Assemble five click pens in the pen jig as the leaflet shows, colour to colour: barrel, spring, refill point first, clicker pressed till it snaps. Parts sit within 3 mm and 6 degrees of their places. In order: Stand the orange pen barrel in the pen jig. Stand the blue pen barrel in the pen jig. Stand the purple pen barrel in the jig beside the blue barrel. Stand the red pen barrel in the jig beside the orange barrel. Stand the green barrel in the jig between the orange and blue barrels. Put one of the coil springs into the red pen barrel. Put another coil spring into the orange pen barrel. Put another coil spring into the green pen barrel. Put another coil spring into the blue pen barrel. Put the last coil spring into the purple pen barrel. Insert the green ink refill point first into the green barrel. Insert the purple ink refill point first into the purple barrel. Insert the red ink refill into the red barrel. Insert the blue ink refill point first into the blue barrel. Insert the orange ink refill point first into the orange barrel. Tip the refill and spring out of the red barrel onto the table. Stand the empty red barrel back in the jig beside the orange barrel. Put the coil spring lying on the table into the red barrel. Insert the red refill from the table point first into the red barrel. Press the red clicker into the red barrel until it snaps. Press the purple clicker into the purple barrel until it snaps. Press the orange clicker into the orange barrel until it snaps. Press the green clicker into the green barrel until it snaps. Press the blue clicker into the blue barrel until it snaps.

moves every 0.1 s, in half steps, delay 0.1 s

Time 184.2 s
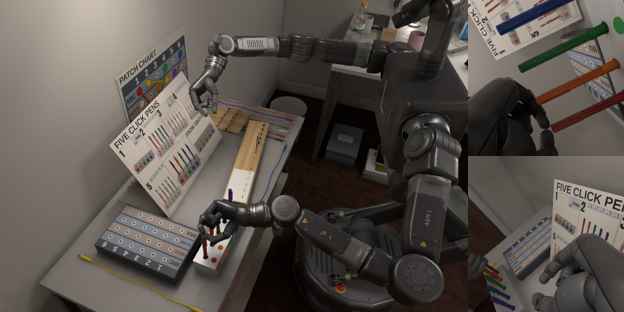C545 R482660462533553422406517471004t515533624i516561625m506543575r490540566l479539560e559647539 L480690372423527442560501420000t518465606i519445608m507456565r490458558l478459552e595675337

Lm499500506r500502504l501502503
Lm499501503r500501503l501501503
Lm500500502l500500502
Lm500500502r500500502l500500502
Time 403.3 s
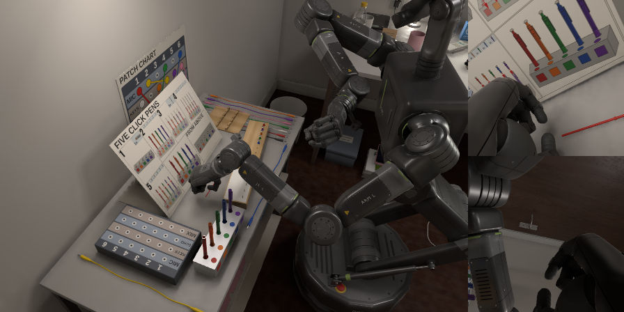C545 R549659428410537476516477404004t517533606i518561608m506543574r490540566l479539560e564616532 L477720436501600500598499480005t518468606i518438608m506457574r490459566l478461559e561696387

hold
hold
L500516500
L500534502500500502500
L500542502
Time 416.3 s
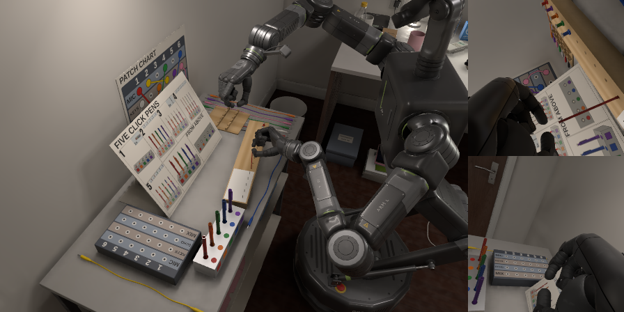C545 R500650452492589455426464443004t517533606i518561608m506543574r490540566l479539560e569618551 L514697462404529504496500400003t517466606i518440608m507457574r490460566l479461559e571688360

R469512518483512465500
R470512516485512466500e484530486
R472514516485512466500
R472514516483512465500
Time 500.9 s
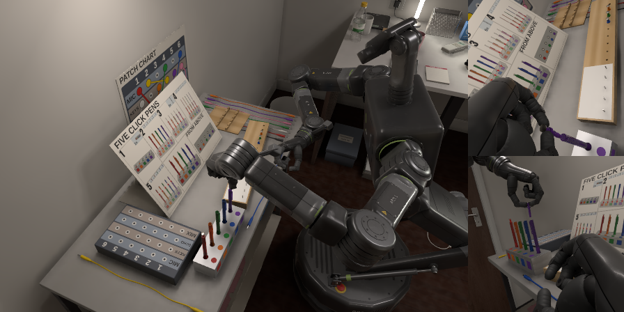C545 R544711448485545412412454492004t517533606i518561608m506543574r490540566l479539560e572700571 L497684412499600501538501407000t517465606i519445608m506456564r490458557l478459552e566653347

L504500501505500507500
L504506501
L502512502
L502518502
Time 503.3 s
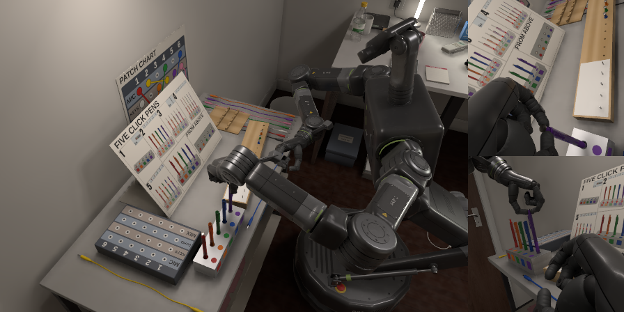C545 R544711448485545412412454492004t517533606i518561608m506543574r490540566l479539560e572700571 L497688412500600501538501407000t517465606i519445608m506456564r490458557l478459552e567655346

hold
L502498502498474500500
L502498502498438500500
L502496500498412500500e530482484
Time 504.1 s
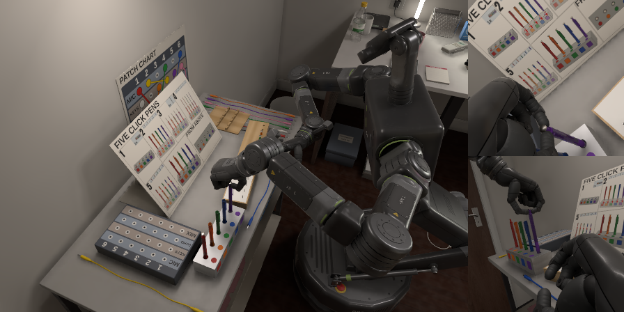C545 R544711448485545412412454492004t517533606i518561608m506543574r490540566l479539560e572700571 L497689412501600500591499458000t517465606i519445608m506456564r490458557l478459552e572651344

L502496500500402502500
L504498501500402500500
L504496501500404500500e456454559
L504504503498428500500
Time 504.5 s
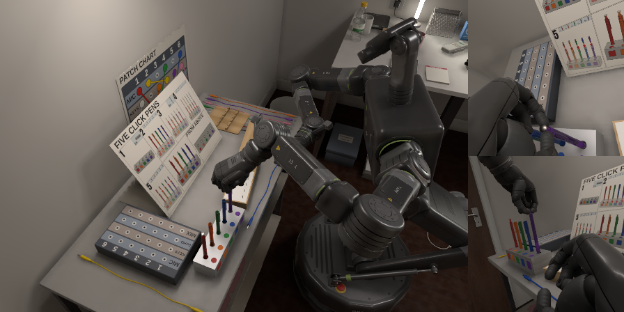C545 R544711448485545412412454492004t517533606i518561608m506543574r490540566l479539560e572700571 L497688411500600500599500515000t517465606i519445608m506456564r490458557l478459552e568644350

L502512502498464500500
L502514500
hold
hold
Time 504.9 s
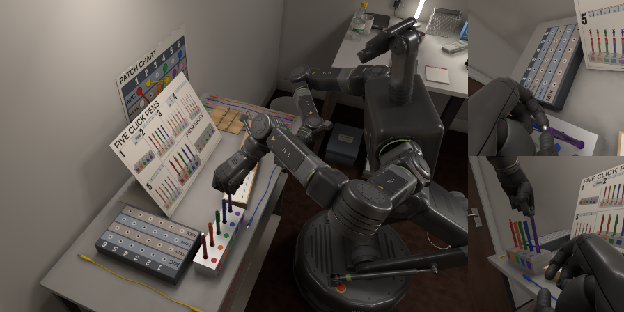C545 R544711448485545412412454492004t517533606i518561608m506543574r490540566l479539560e572700571 L497691411500600500589500545000t517465606i519445608m506456564r490458557l478459552e563640356

hold
L504502503
L502506502t500498499i500502499
L502506500t500501500i500499500
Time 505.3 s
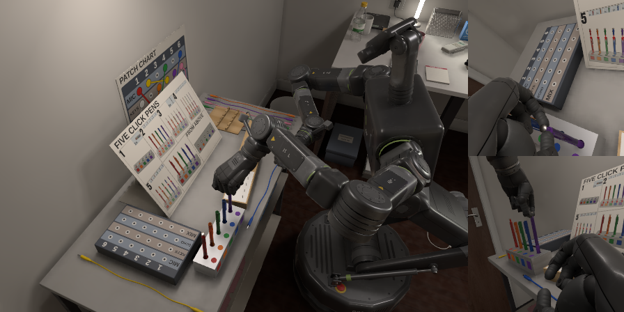C545 R544711448485545412412454492004t517533606i518561608m506543574r490540566l479539560e572700571 L497691411500600500589500545000t517465606i519445608m506456564r490458557l478459552e563640356

hold
Lt500502500i500498500
Lt500503500i500497500
Lt500506501i499493500m500501503r500500502l500500502
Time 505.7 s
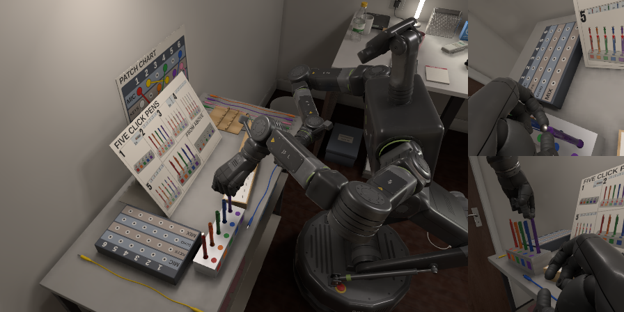C545 R544711448485545412412454492004t517533606i518561608m506543574r490540566l479539560e572700571 L497692411500600500589500545001t517466606i519444608m506456564r490458557l478459552e563640355

Lt500503500m500500506r500502503
Lt500501500m500500506r500503504l501503503
L502494502m500500506r500501503l500501503
L502478502r500500502l500500503
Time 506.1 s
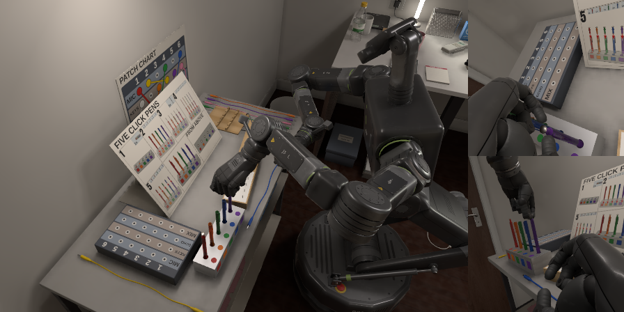C545 R544711448485545412412454492004t517533606i518561608m506543574r490540566l479539560e572700571 L497692411500600500589500545008t517470606i518437608m506456570r490460561l478460555e563640355

L505462507r500500502l500500503
L510462528500504500500m500500501r500500502
L519474553500510500500m500500501r500500502e488476527
L525488582500516500500r500500502l501500501e478474539
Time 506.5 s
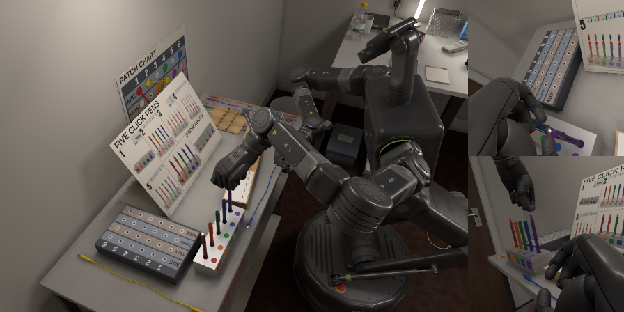C545 R544711448485545412412454492004t517533606i518561608m506543574r490540566l479539560e572700571 L498686414500600500590500543008t517470606i518437608m506457573r490460564l478461558e563638357

L531494599500520500500r500500502e473472551
L533496610500522500500e468474560
L535498612500522500500e467476564
L535500612500522500500e466480568
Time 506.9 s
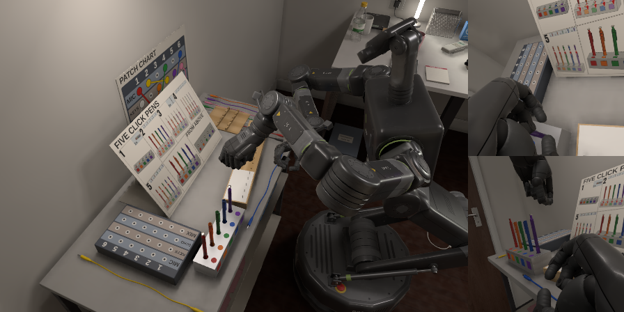C545 R544711448485545412412454492004t517533606i518561608m506543574r490540566l479539560e572700571 L504685434500600499595500531008t517470606i518437608m506457574r490460566l479460559e558633366

L535502612500522500500e468482572
L535508612502522500500e469486577
L534514608502522500500e469494577
L534526608502524500500e469500577
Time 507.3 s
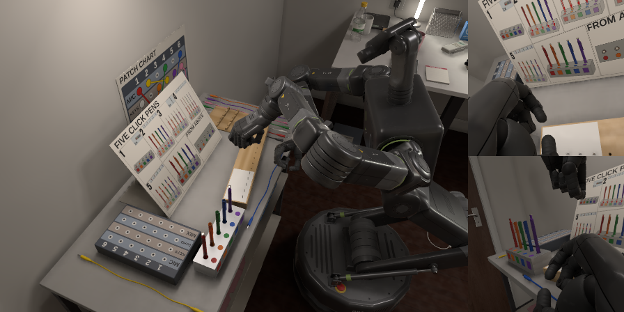C545 R544711448485545412412454492004t517533606i518561608m506543574r490540566l479539560e572700571 L510687456500600499599500516008t517470606i518437608m506457574r490460566l479460559e552629380

L532534603500524500500e471504581
L533542601500522500500e472510583
L533548599500522500500e472520583
L531550597502522500500e477524582
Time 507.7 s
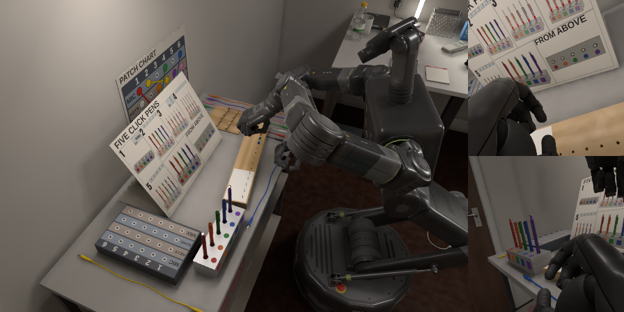C545 R544711448485545412412454492004t517533606i518561608m506543574r490540566l479539560e572699571 L517694476500600499600500501008t517470606i518437608m506457574r490460566l479460559e546629397

L531550597502522500500e480528586
L531548597502522500500e487524583
L529546595502522500500
L525544580502518500500
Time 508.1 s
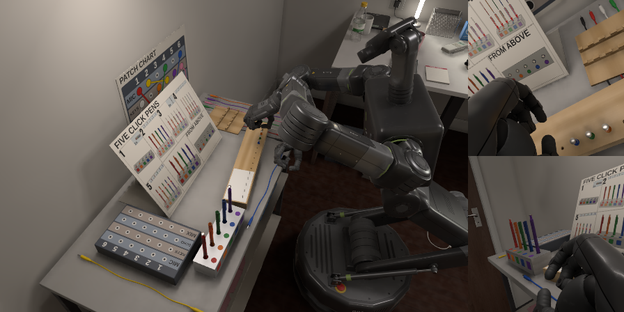C545 R544710449485545412412454492004t517533606i518561608m506543574r490540566l479539560e572699571 L523705496500600500599500485008t517470606i518437608m506457574r490460566l479460559e542634414

L522542564500514500500
L513534536500510500500
L508528515
L502516502
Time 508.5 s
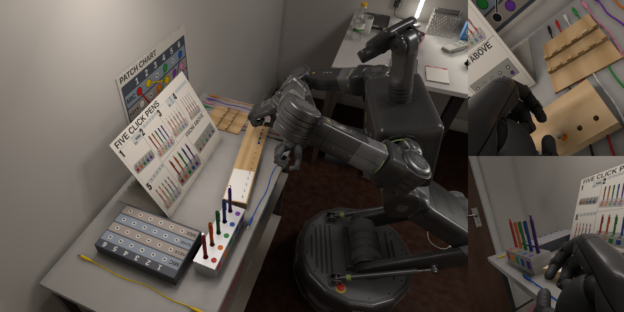C545 R544711449485545412412454492004t517533606i518561608m506543574r490540566l479539560e572700571 L526713508500600499597499476008t517470606i518437608m506457574r490460566l479460559e541640426

L502506498
hold
hold
hold
hold
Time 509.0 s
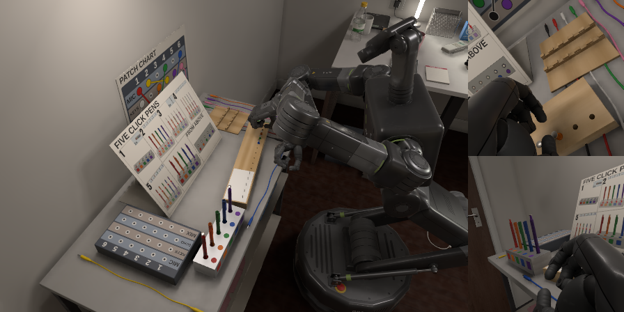C545 R544711449485545412412454492004t517533606i518561608m506543574r490540566l479539560e572699571 L526715508500600499597500476008t517470606i518437608m506457574r490460566l479460559e541641427

L499498494
hold
hold
hold
L502512498502500502500
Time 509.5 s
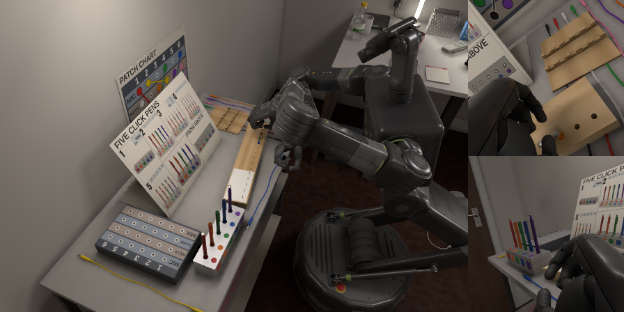C545 R544711449485545412412454492004t517533606i518561608m506543574r490540566l479539560e572700571 L526715507500600499597500476008t517470606i518437608m506457574r490460566l479460559e540641426

L503526496e497510506
L505536497502500500500e495516505
L502530498e495516505
L502516498
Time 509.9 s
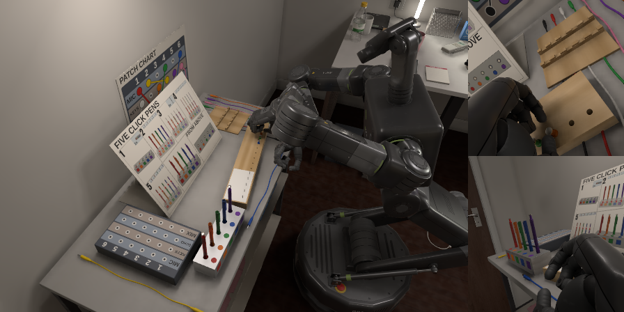C545 R544711449485545412412454492004t517533606i518561608m506543574r490540566l479539560e572700571 L526720507500600500597500476008t517470606i518437608m506457574r490460566l479460559e540643427

L502506498
hold
hold
L500500498t500497500i500503500
Lt500495500i500505500
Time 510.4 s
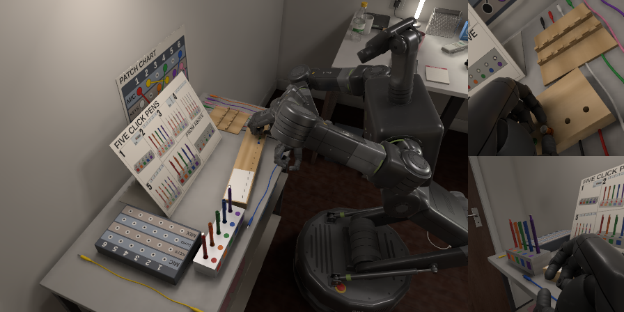C545 R544711449485545412412454492004t517533606i518561608m506543574r490540566l479539560e572700571 L526722507500600501597500477008t517470606i518437608m506457574r490460566l479460559e540644427

L500500498i500505500
Li501505500
Lt500498500i501505500
Li501505500
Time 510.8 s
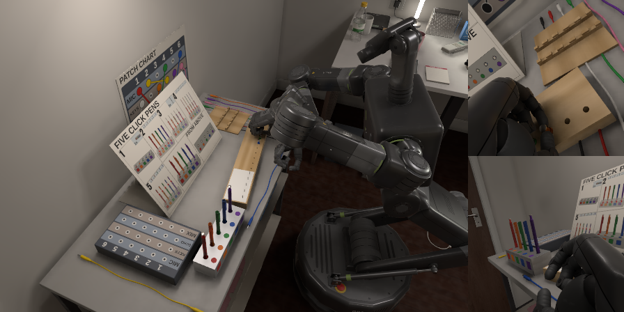C545 R544711449485545412412454492004t517533606i518561608m506543574r490540566l479539560e572700571 L526722507500600501597500476000t517465606i519443608m506457574r490460566l479460559e539645427

Lt500503500
Lt501500498i500502498
Lt501497497i500503497m500500497r500500497l500500498
L502496498i500502498
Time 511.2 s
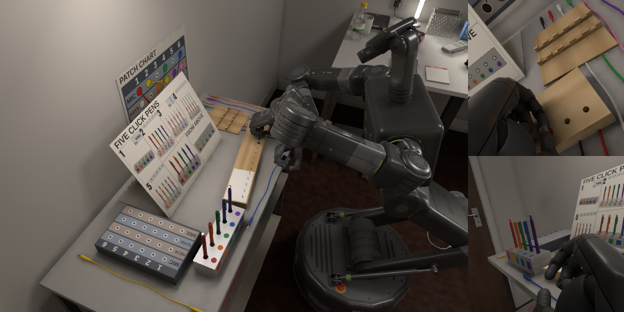C545 R544711449485545412412454492004t517533606i518561608m506543574r490540566l479539560e572700571 L526722507500600501597500476000t517467606i519446608m506457574r490460566l479460559e539645427

L502486498t500496499m500500497r500500497l500500497
L502472498i500503499m500500497r500500497
L502464498m500500497l501499498
L502464498m500500497r500500497l501499498
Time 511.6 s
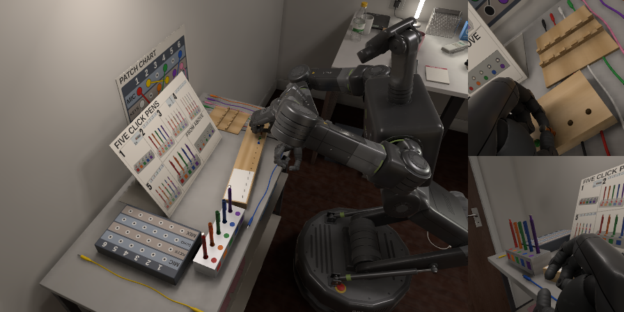C545 R544711449485545412412454492004t517533606i518561608m506543574r490540566l479539560e572700571 L526719507500600501597500476000t517465606i519446607m507457570r490460561l479460556e540644427

L500462498m500500497l500499498
L499458496498504500500
L494448487500508500500t501496499m500499498r500499498l500499498e507472475
L486440472500514500500
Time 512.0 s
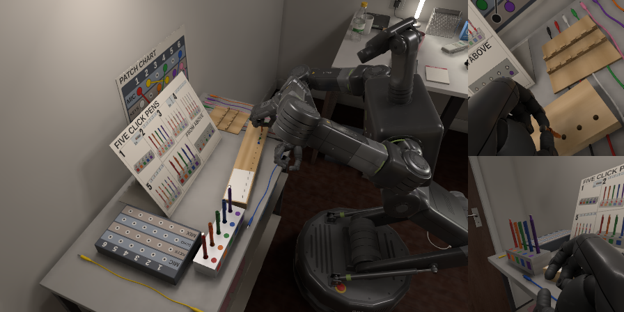C545 R544711449485545412412454492004t517533606i518561608m506543574r490540566l479539560e572700571 L526711507500600500597500475000t517465606i519446608m507456566r490460559l478459554e541640425

L469446445500518500500
L452458423500520500500t500497499m500500499r499498499
L440468407500520500500e502500385
L439468403500522500500
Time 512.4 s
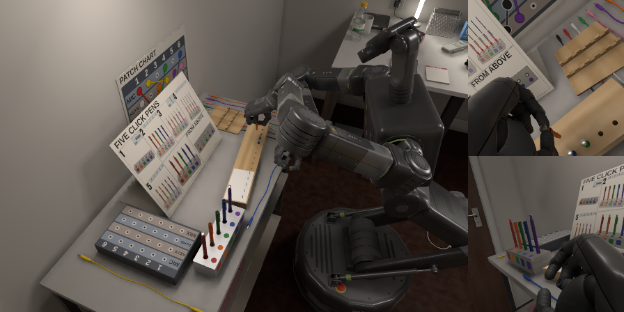C545 R544711449485545412412454492004t517533606i518561608m506543574r490540566l479539560e572700571 L519702496500600500593500464000t517464606i519446608m507456565r490458557l479458552e541636411

L441466403500522500500
L442466407500522500500
L440466407500522500500
L438466405500522500500e524520414
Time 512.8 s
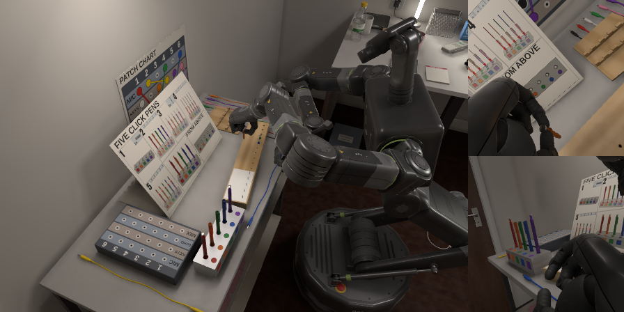C545 R544711448485545412412454492004t517533606i518561608m506543574r490540566l479539560e572700571 L506696477500600500586500450000t517464606i519446608m507456565r490458557l478458552e543639389

L442468405500522500500e524520427
L443466401500522500500e526522431
L451470398500522500500
L460472396500522502500
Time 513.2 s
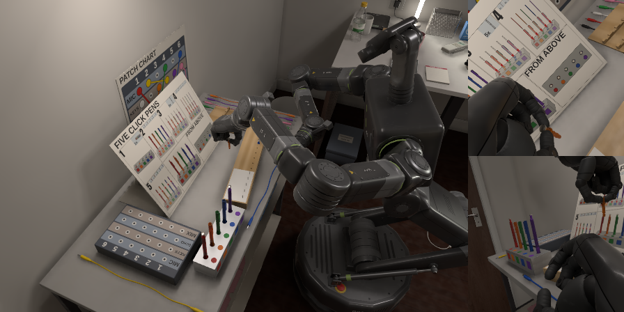C545 R544711448485545412412454492004t517533606i518561608m506543574r490540566l479539560e572699571 L494690458500600500578500438000t517464606i519446608m507456565r490458557l478458552e548643373

L471476391500522502500
L479478388500522500500
L487480385500522500500e534524446
L493484386498522500500e535520452
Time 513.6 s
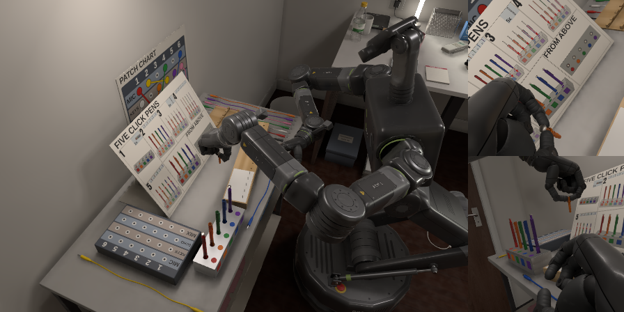C545 R544711448485545412412454492004t517533606i518561608m506543574r490540566l479539560e572699571 L488685436500600501568501427000t517464606i519446608m507456565r490458557l478458552e554649361

L495482386498522500500e532518460
L495482388500522500500e527518467
L495482386500522500500e522516475
L495484386498522500500e517512482
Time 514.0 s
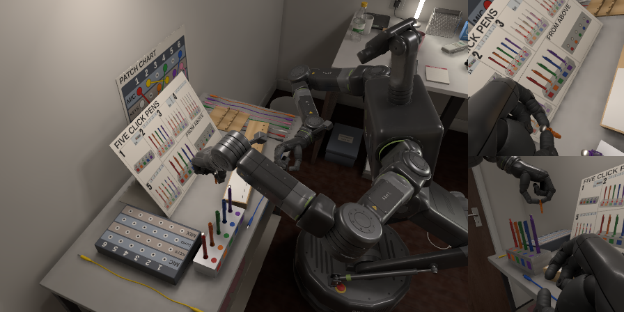C545 R544711448485545412412454492004t517533606i518561608m506543574r490540566l479539560e571700571 L487683416500600501558501418000t517464606i519446608m507456565r490458557l478458552e561653352

L495482386498522500500e510508489
L495486392498522500500e505504497
L496492409500518500500
L498502427500516500500
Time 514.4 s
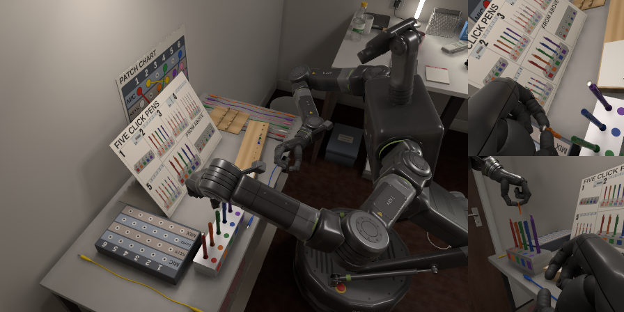C545 R544711448485545412412454492004t517533606i518561608m506543574r490540566l479539560e572700571 L485680393500600501545501411000t517464606i519446608m507456565r490458557l478458552e564655349

L500514456498510500500
L501522480
L501514496
hold
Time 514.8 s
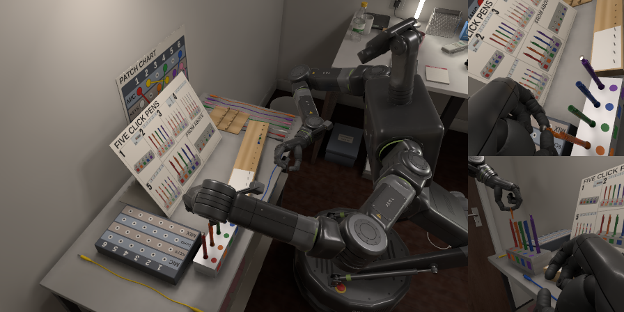C545 R544711448485545412412454492004t517533606i518561608m506543574r490540566l479539560e572700571 L485683382500600501538501408000t517464606i519446608m507456565r490458557l478458552e563657348

L502498502
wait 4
L503496505
L505496507
hold
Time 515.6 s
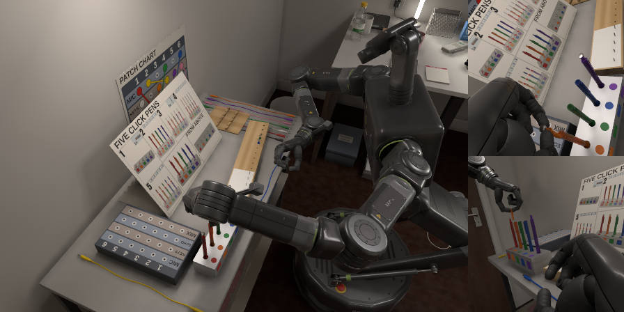C545 R544711448485545412412454492004t517533606i518561608m506543574r490540566l479539560e572700571 L485684382500600500538500408000t517464606i519446608m507456565r490458557l478458552e563657348

hold
hold
L500498502503500505500
L497498504505500507500
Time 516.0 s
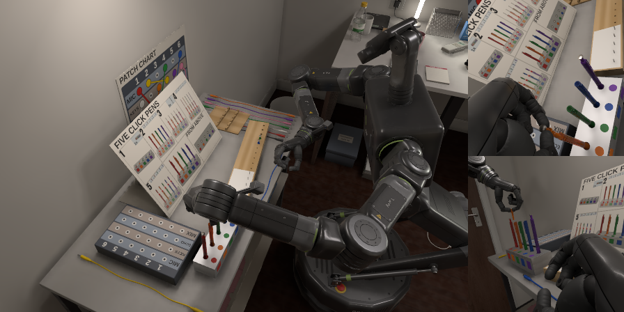C545 R544711448485545412412454492004t517533606i518561608m506543574r490540566l479539560e572700571 L485684383500600500538500408000t517464606i519446608m507456565r490458557l478458552e564657348

L499498504
hold
hold
L502498502502500498500
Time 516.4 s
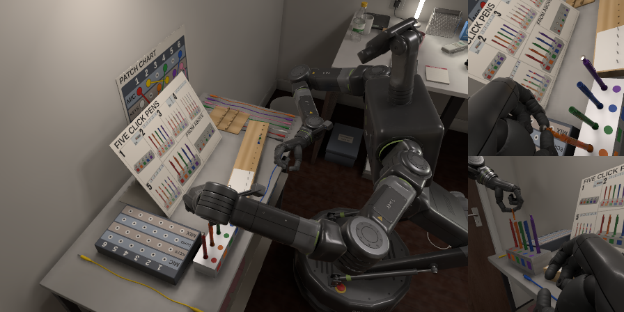C545 R544711448485545412412454492004t517533606i518561608m506543574r490540566l479539560e572700571 L484684383497600503538503408000t517464606i519446608m507456565r490458557l478458552e564658347

L500500502505500497500
L500504502
L502510502
L504518503
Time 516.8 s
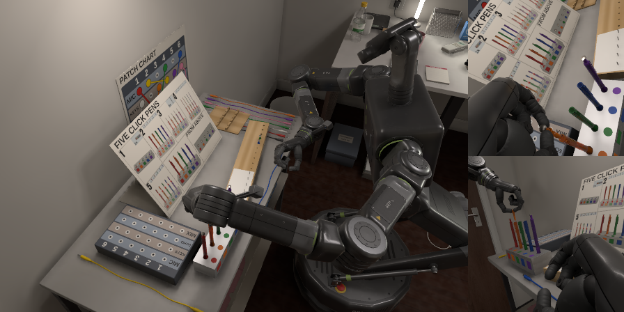C545 R544711448485545412412454492004t517533606i518561608m506543574r490540566l479539560e572700571 L484685384499600505538505408000t517464606i519446608m507456565r490458557l478458552e564658348

L504524503
L504526503
L502528500
L502526500
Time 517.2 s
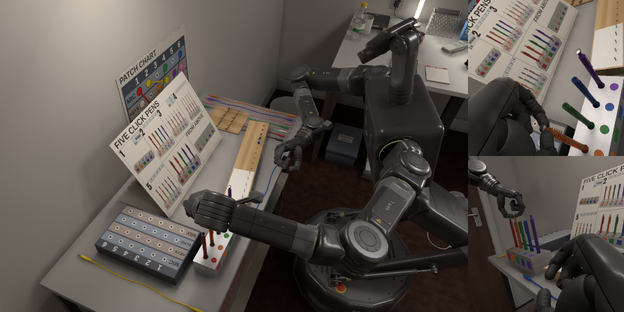C545 R544711448485545412412454492004t517533606i518561608m506543574r490540566l479539560e572700571 L484690384499600505538505408000t517464606i519446608m507456565r490458557l478458552e564660347

L502522500
L504520503
L504526501e505502497
hold
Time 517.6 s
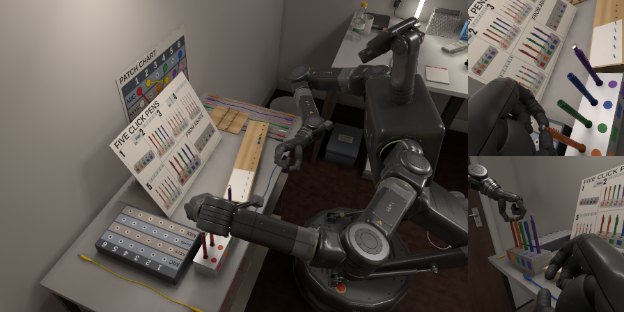C545 R544710448485545412412454492004t517533606i518561608m506543574r490540566l479539560e572700571 L484693384498600505538506408000t517464604i519446606m507456565r490458557l478458552e565662346

L500522498
hold
L500520498
L500508500
L500494500
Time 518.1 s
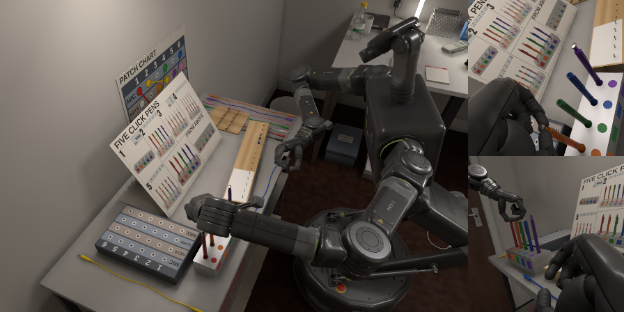C545 R544711448485545412412454492004t517533606i518561608m506543574r490540566l479539560e572700571 L484693384498600505538506408000t517464604i519446606m507456565r490458557l478458552e565661346

L500480500494500499500
L502468502490500499500
L503468505i501504498
L505482505496500499500
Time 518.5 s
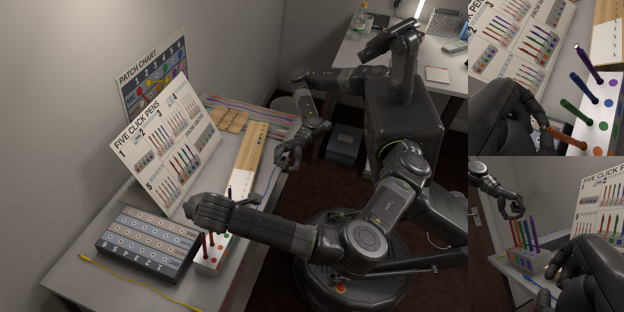C545 R543711448485545412412454492004t517533606i518561608m506543574r490540566l479539560e572700571 L484690383499600502538502408000t517464606i519446608m507456564r490458557l478458552e564660347

hold
hold
hold
hold
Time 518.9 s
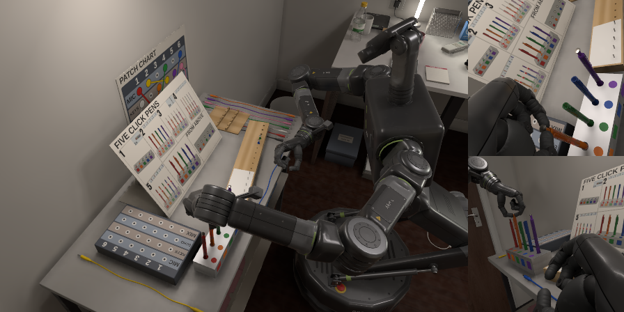C545 R544711448485545412412454492004t517533606i518561608m506543574r490540566l479539560e572699571 L484688384500600500538500408000t517464606i519446607m507456564r490458557l478458552e564659348

L502496502500494500500
L502496500500464500500
L502496498500432500500
L502496498500412500500
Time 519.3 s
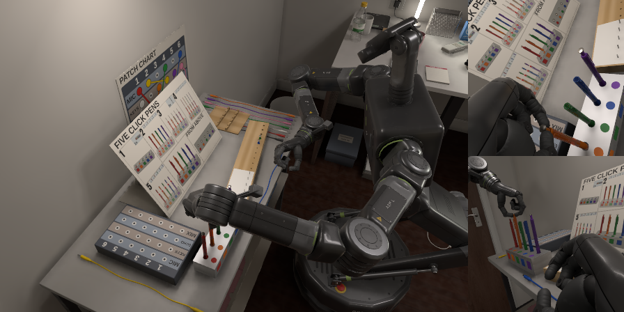C545 R544711448485545412412454492004t517533606i518561608m506543574r490540566l479539560e572699571 L484688384500600500542500409000t517464606i519446607m507456564r490458557l478458552e565659346

L502496500500408500500e542494473
L502498502500406500500
L502498502500404502500
L502498500500406502500
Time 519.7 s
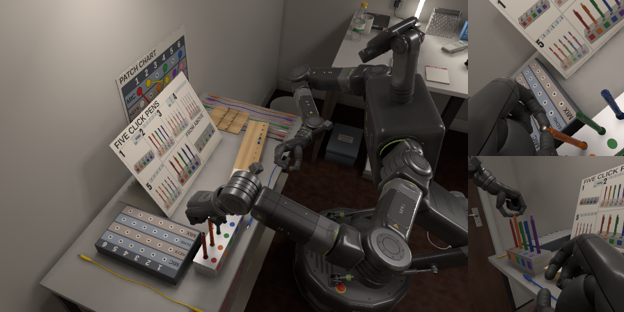C545 R544710448485545412412454492004t517533606i518561608m506543574r490540566l479539560e572699571 L484688383500600500589499455000t517464606i519446607m507456564r490458557l478458552e574658341

L502496500500406500500e488480513
L502496500500404500500
L502498500500410500500
L502506500500440500500e475480523
